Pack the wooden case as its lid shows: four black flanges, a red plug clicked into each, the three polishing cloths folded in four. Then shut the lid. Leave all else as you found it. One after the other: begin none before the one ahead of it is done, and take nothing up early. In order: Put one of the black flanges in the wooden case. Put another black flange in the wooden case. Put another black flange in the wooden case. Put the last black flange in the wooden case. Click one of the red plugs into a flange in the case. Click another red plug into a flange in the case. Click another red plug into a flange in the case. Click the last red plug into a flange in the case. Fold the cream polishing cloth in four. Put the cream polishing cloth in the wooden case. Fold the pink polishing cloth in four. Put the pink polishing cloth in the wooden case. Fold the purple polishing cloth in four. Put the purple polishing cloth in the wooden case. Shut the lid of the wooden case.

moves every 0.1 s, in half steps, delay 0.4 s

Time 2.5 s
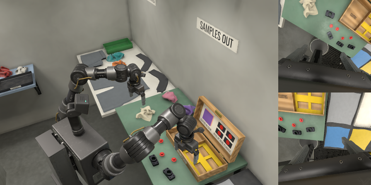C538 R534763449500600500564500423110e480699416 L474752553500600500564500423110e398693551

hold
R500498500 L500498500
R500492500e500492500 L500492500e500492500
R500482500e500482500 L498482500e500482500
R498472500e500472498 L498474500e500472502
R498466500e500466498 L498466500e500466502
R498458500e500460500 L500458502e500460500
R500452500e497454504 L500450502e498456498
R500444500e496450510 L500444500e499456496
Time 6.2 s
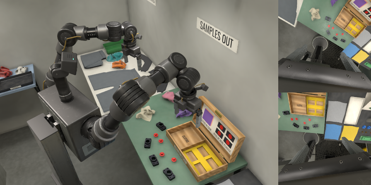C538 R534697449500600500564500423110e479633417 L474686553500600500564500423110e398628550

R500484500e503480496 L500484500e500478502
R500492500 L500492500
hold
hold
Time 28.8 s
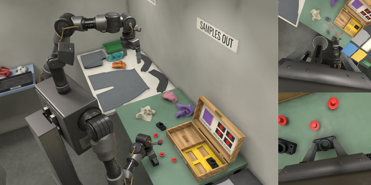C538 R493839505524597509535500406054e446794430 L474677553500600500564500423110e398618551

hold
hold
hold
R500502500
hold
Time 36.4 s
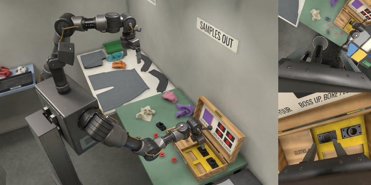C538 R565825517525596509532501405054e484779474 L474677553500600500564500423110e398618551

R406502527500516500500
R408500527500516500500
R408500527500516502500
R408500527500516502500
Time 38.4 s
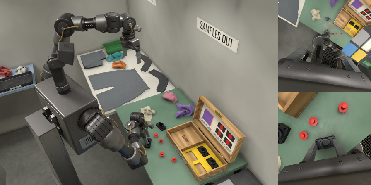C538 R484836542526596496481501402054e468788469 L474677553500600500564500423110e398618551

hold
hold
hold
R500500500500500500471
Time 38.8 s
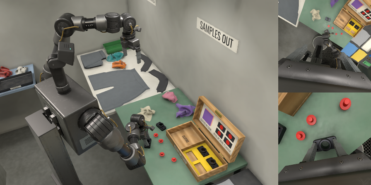C538 R484839542525597495481500402054e466789469 L474677553500600500564500423110e398618551

hold
hold
hold
hold
hold
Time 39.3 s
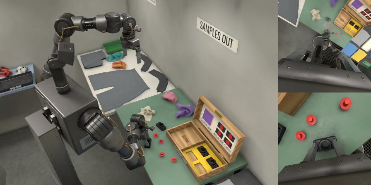C538 R484839542525597495481500402039e466789469 L474677553500600500564500423110e398618551

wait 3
R502496500
R502488498
R504476499
R507462497
R511450494500498500500
R523448486500496500500
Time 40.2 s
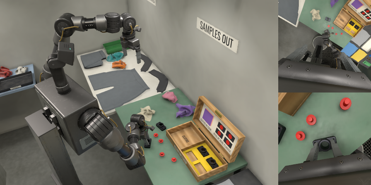C538 R485839542525597495481500402039e466789469 L474677553500600500564500423110e398618551

R542462468500490498500
R558476455500486498500
R568484446498482500500
R572484445500482500500
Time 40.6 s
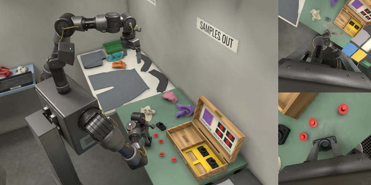C538 R487831541525597496482500402039e471787467 L474677553500600500564500423110e398618551

R572484445500482500500
R570484445500482498500
R570484445498482498500
R570486445498482498500
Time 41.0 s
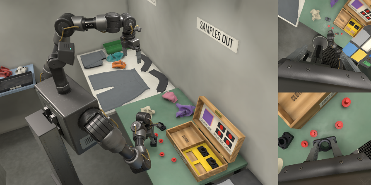C538 R499826531525597498493500400039e473788458 L474677553500600500564500423110e398618551

R572484445500482498500
R570484445500482500500
R572484445500482500500
R572486447498482498500
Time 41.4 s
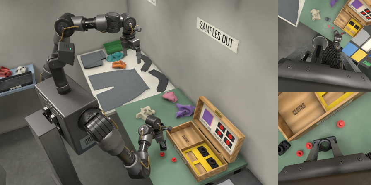C538 R514824520526597502506500400039e471790450 L474677553500600500564500423110e398618551

R572488447498482498500
R571490449500484500500
R573492449500488500500
R575494450500490500500
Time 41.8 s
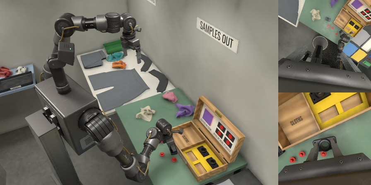C538 R529821508525597506519501402039e467791450 L474677553500600500564500423110e398618551

R575496450498492498500
R575498454500492498500
R570504455500492500500
R561508460500492500500
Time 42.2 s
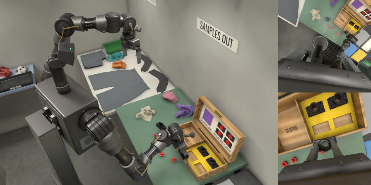C538 R544820497525597508529500404039e469790456 L474677553500600500564500423110e398618551

R544522469
R524532480
R508536487
R503530492
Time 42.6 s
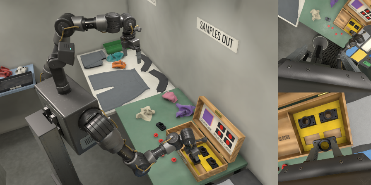C538 R559821487524597510535501406039e475787461 L474677553500600500564500423110e398618551

R501520496
R500510500
R500502500
hold
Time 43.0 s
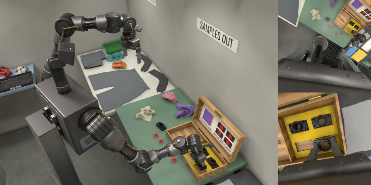C538 R564828483524597510536500407039e475787463 L474677553500600500564500423110e398618551

hold
hold
R498498502
hold
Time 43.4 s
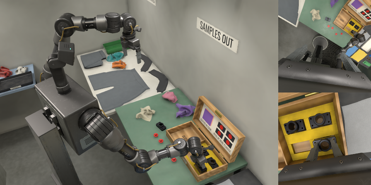C538 R564831482524597510536500407039e475787463 L474677553500600500564500423110e398618551

R498500500
R498502500
R498504500
R498504500500502502500
R498504500
R498504500
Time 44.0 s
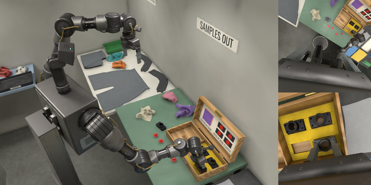C538 R564832482524597510536500407039e475787463 L474677553500600500564500423110e398618551

R498506500
R498506500
R498506500
R498506500
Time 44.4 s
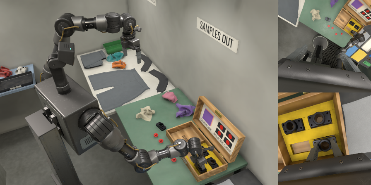C538 R564833482523597509535500406039e475787463 L474677553500600500564500423110e398618551

R498510500
R500498500500500500500
hold
R500498500
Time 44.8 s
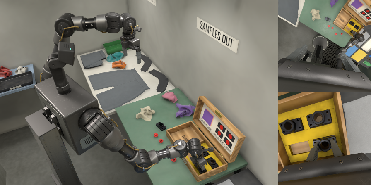C538 R564835482523597509535500406039e475787464 L474677553500600500564500423110e398618551

hold
hold
hold
hold
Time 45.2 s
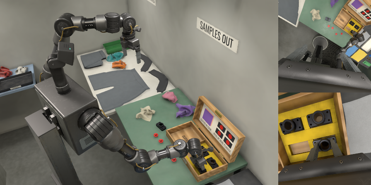C538 R564835482523597509535500406039e475787463 L474677553500600500564500423110e398618551

hold
R498496500500498500500
hold
R498498502
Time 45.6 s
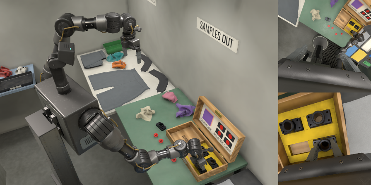C538 R564835482524597509536500407039e475787464 L474677553500600500564500423110e398618551

R498500502
R500502502
R500504500
R500504500
